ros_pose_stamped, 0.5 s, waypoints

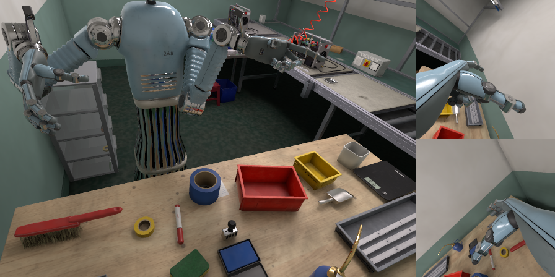R 449 -271 1315, 32 92 -25, 88 -38 -27, 108, tips 17 31 128, 26 178 116, 6 177 121, -17 182 109, -37 164 95. L 500 312 1376, 97 -19 -16, -19 -98 3, 89, tips 68 -22 116, 27 -183 112, 5 -71 105, -9 -58 64, -21 -58 56. Camera 1003 -168 1596, -70 33 -63, 36 93 8
right_pose: {position: {x: 0.4486, y: -0.2707, z: 1.3151}, orientation: {x: -0.702, y: -0.362, z: -0.444, w: 0.423}}
right_gripper: {position: 0.1080}
right_thumb: {thumb_x: 0.0169, thumb_y: 0.0306, thumb_z: 0.1284}
right_index: {index_x: 0.0263, index_y: 0.1775, index_z: 0.1161}
right_middle: {middle_x: 0.0056, middle_y: 0.1772, middle_z: 0.1208}
right_ring: {ring_x: -0.0165, ring_y: 0.1816, ring_z: 0.1087}
right_little: {little_x: -0.0370, little_y: 0.1638, little_z: 0.0953}
left_pose: {position: {x: 0.5004, y: 0.3118, z: 1.3758}, orientation: {x: 0.759, y: -0.065, z: 0.643, w: 0.073}}
left_gripper: {position: 0.0888}
left_thumb: {thumb_x: 0.0677, thumb_y: -0.0217, thumb_z: 0.1156}
left_index: {index_x: 0.0267, index_y: -0.1830, index_z: 0.1120}
left_middle: {middle_x: 0.0055, middle_y: -0.0709, middle_z: 0.1047}
left_ring: {ring_x: -0.0091, ring_y: -0.0584, ring_z: 0.0637}
left_little: {little_x: -0.0208, little_y: -0.0577, little_z: 0.0563}

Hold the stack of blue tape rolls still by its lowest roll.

right_pose: {position: {x: 0.4484, y: -0.2708, z: 1.3151}, orientation: {x: -0.702, y: -0.362, z: -0.444, w: 0.423}}
right_thumb: {thumb_x: 0.0169, thumb_y: 0.0267, thumb_z: 0.1279}
right_index: {index_x: 0.0261, index_y: 0.1773, index_z: 0.1161}
right_middle: {middle_x: 0.0056, middle_y: 0.1873, middle_z: 0.1182}
right_ring: {ring_x: -0.0174, ring_y: 0.1921, ring_z: 0.1028}
right_little: {little_x: -0.0394, little_y: 0.1690, little_z: 0.0877}
left_pose: {position: {x: 0.5004, y: 0.3119, z: 1.3758}, orientation: {x: 0.759, y: -0.065, z: 0.644, w: 0.073}}
left_gripper: {position: 0.0826}
left_thumb: {thumb_x: 0.0679, thumb_y: -0.0201, thumb_z: 0.1155}
left_index: {index_x: 0.0269, index_y: -0.1825, index_z: 0.1119}
left_middle: {middle_x: 0.0055, middle_y: -0.0591, middle_z: 0.0855}
left_ring: {ring_x: -0.0095, ring_y: -0.0585, ring_z: 0.0630}
left_little: {little_x: -0.0199, little_y: -0.0581, little_z: 0.0571}
